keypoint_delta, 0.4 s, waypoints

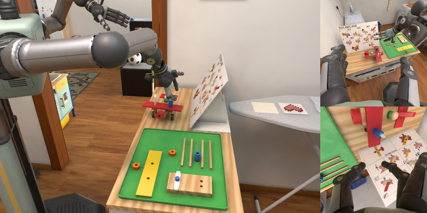R 62 471 1018, 41 85 34, 20 -45 87, 38, tips 0 -29 145, 23 102 130, 0 27 146, -23 103 129. L -214 212 1261, 79 48 -39, -47 6 -88, 126, tips 0 76 145, 23 -74 147, 0 -74 147, -23 -74 147. Base. Camera 659, -1 47 88, 100 1 0

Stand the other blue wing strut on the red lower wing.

R492509456572460474506503490t500500500i500501499m500500500r500500501 L500500500501500499500500499 B500500500
